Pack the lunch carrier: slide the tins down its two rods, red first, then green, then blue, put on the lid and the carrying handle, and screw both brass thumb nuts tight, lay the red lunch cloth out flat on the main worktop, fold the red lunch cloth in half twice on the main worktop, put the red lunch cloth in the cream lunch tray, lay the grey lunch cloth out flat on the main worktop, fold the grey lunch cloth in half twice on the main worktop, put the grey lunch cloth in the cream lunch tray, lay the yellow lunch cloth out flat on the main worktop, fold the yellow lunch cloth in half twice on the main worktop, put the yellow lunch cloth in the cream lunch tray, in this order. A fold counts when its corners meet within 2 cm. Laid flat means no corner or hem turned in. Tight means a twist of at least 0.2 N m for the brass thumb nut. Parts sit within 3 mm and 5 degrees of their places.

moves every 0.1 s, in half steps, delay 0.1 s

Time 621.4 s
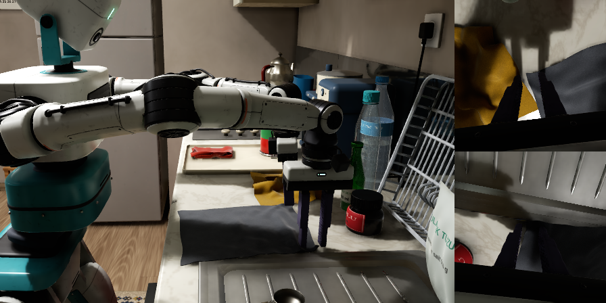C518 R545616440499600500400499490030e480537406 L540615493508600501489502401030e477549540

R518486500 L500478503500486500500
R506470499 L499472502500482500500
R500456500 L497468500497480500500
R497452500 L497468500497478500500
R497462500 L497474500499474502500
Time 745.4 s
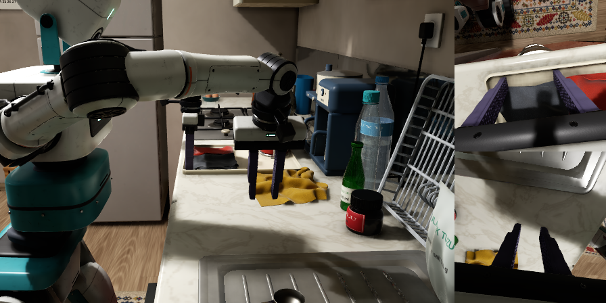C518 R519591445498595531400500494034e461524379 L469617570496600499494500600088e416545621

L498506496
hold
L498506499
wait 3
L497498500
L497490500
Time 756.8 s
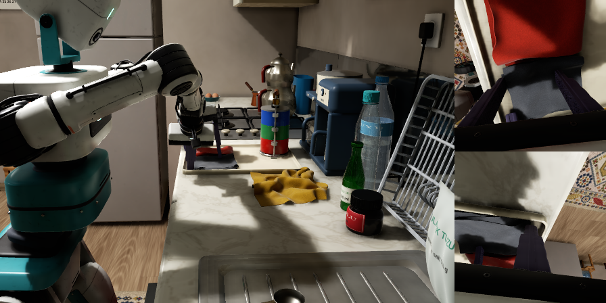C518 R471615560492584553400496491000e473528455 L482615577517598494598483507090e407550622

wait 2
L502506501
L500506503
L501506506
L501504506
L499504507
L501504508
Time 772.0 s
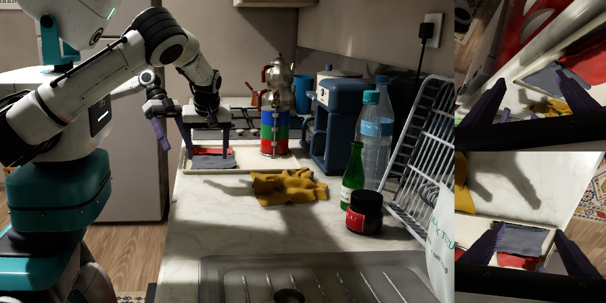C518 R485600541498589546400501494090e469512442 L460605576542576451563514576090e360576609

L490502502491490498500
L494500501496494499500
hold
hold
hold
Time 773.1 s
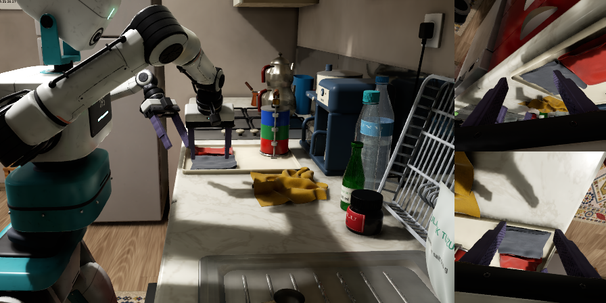C518 R488599536498590544400501494087e469512439 L461602576544575451561514578083e360576609

R529486451493500499487 L537476483516518505495
R529488454493500499500 L537478486516516503500
R530490457492500501495 L537478486516516503495
R528492459492500501500 L537480483517516504500
R527492460494500501495 L537482483517518504496
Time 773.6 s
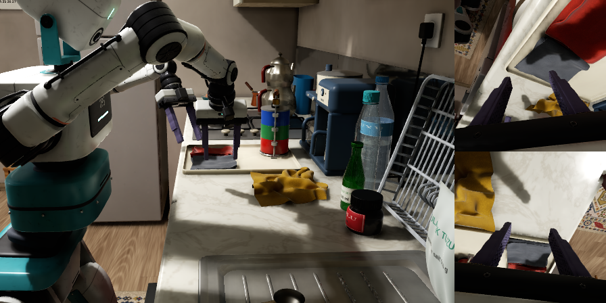C518 R496595524498592538400501494069e470511431 L472596572533584457573506568068e381563620

R525494463494500501500 L537484483516518505500
R525494466493500499496 L537486483515518504495
R526496472493500499500 L539488483516516503500
R524498473493500499496 L539488483516516503497
R524500473493500499500 L539490480515516504500
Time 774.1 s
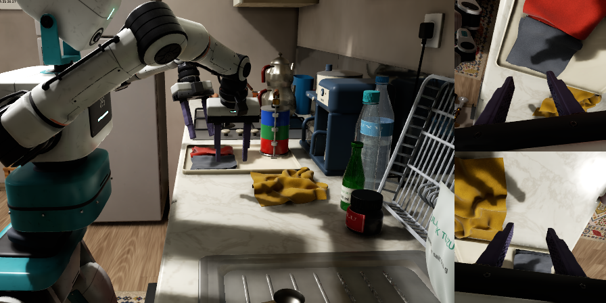C518 R503593514498595533400500493060e471511427 L482592567522592466583500555059e403551623

R523500475493500499497 L539492480512514504497e565460486
R523500478493500499500 L539492480510514503500e561460482
R523502478491500498496 L539490480512514502496
R523502478491500498500 L538492479512514502500
R522504479493500499497 L540494479510514503497
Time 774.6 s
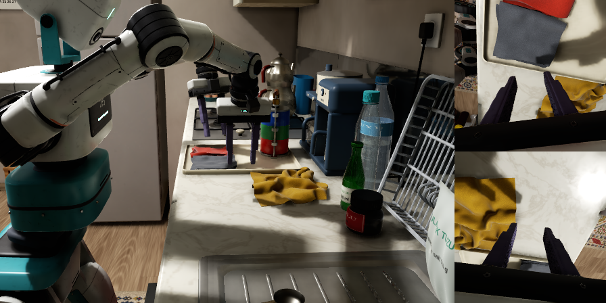C518 R510594507499597526400500493049e471512428 L493589562514596475591498542049e421540618

R519504480492500501500 L542494477510514503500
R519504480492500501496 L540494476510514503497
R521504481493500499500 L539494477510514503500
R519504482493500499497 L540494476512514502497
R520504485493502499500 L541496474512514502500
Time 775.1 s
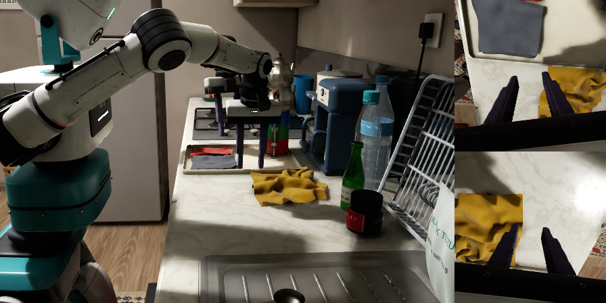C518 R516595501498598519400500493042e472514430 L504588555507598483596498529043e438533609

R519506487493500499497 L541496474510514503497e550474451
R519508487493500499500 L541496474510514503500e550478448
R519510487491500498496 L541496474512514502496e548484447
R518510491491500498500 L541498474512514502500
R515510494493500499500 L543498476510514503500
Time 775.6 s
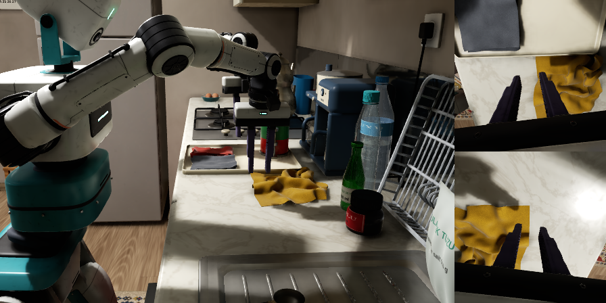C518 R521596497499599512400500494032e473516433 L515587548502600493599499515033e452528596

R514510496496500499500 L535500479509512502500
R510508498496500499500 L524500483507508501500
L512498492
hold
hold
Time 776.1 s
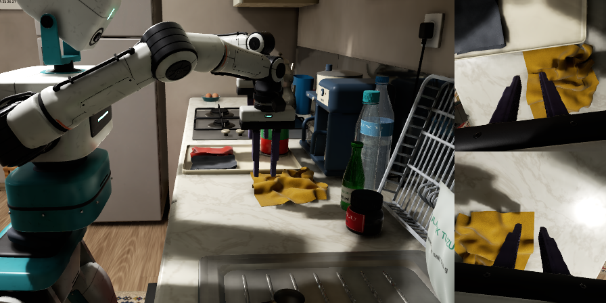C518 R524598496500600507400500493032e474519437 L523586543500600500600500506033e461527584

R501500498
hold
hold
hold
R500506500500498500500
R502514501498496499500
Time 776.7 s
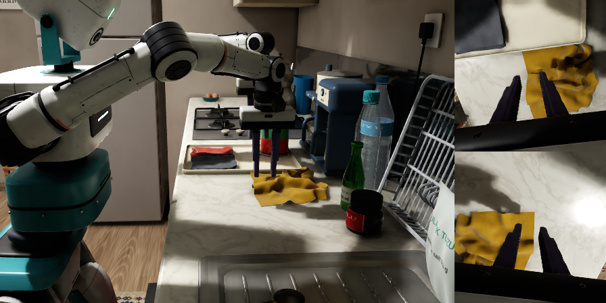C518 R524599496500600507400500493032e474519437 L523586543500600500600500506033e461527584

R502522501497494497500
R502526501496494499500
R499528502496492499500
R499528502497492497500
R500528500497492497500
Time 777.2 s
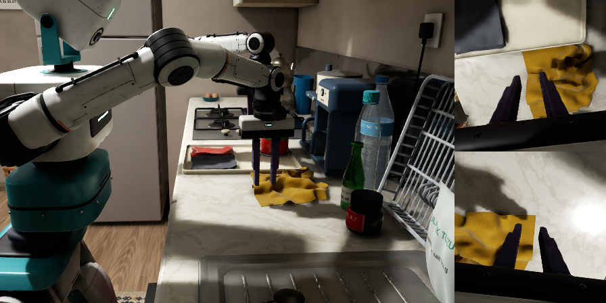C518 R524605497501600504401501487032e475521438 L523586543500600500600500507033e461527584

R501528498496492499500
R502528501496494499500e507520503
R502528501497494497500e511524499
R500528500e508520496
R498528499
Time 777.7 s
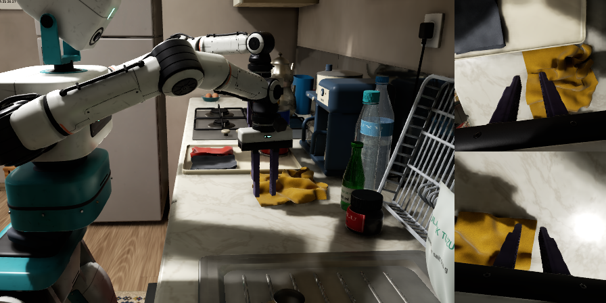C518 R524613497502600501402502481032e477526440 L523586543500600500600500507033e461527584

R500522500 L500500500
R502514501
R500508500
hold
hold
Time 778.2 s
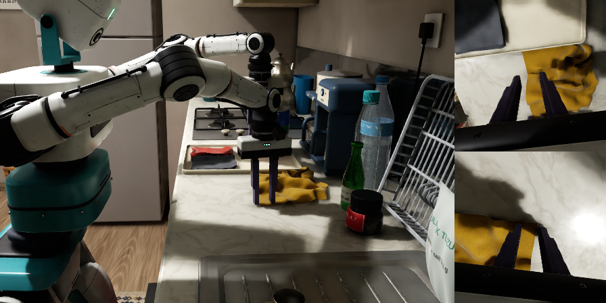C518 R524617497502600501402502481032e478528439 L523586543500600500600500507033e461527584

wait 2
R500504500
hold
R500504500
R500504500
R500506500
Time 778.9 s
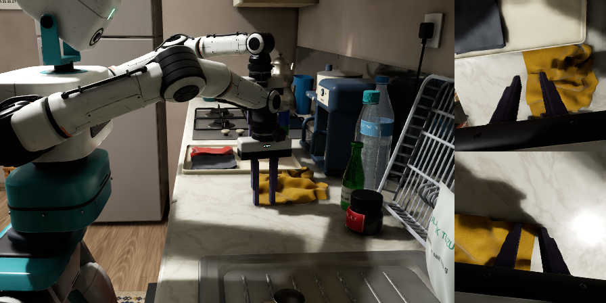C518 R524618497502600501402502481032e478529439 L523586543500600500600500507033e461527584

R500506500500500500493
R500504500
hold
hold
R500506500499500502493
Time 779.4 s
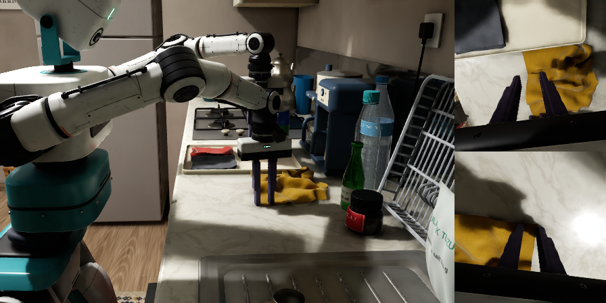C518 R524618497503600501402503481025e478529439 L523586543500600500600500507033e461527584

hold
hold
hold
R500508500500498500493
hold
hold
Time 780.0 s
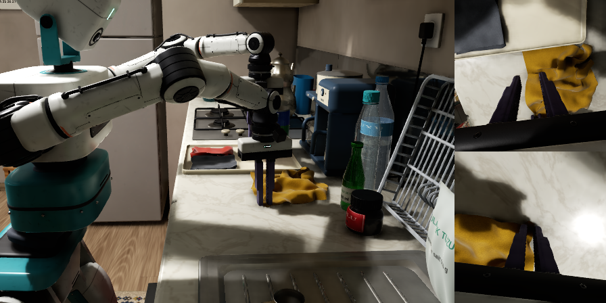C518 R524618497503600501402503481013e478529440 L523586543500600500600500507033e461527584

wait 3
R497508500500500500496
hold
hold
R498506499500500503504
hold
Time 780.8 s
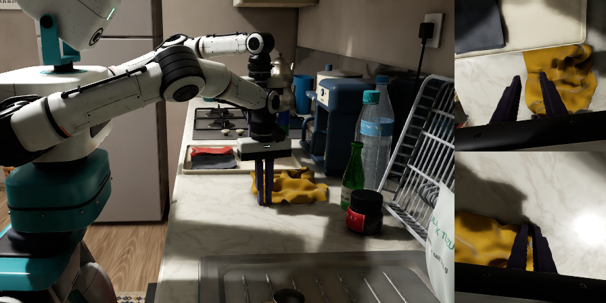C518 R524618497504600501402504480008e478529440 L523586543500600500600500507033e461527584

hold
hold
hold
R500500500500500500500
hold
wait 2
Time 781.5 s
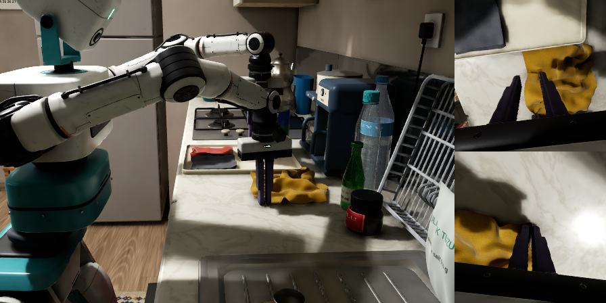C518 R524618497503600501402503480007e478529439 L523586543500600500600500507033e461527584

hold
R500502500500500500495
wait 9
R500500500
R500498497
R499496494
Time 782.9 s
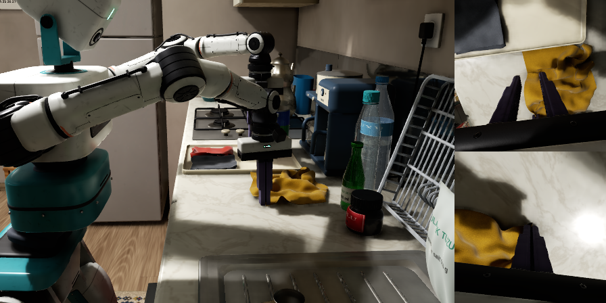C518 R524618497503600501402503480002e478529439 L523586543500600500600500507033e461527584

R501494493500502503500
R501492493
R499492492499502502500
R498492490499502502500
R498494490499502502500
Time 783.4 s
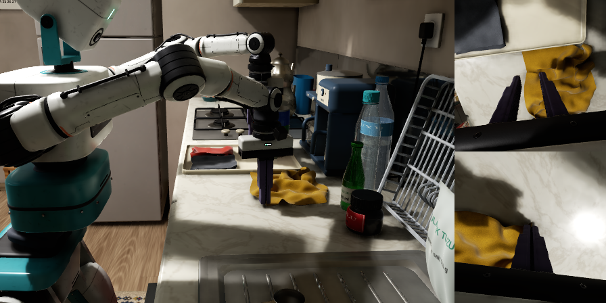C518 R524616495502600501402502482002e478528438 L523586543500600500600500507033e461527584

R499494492499502502500
R500494490499502502500
R500496487500504503500
R499498489
R499500489
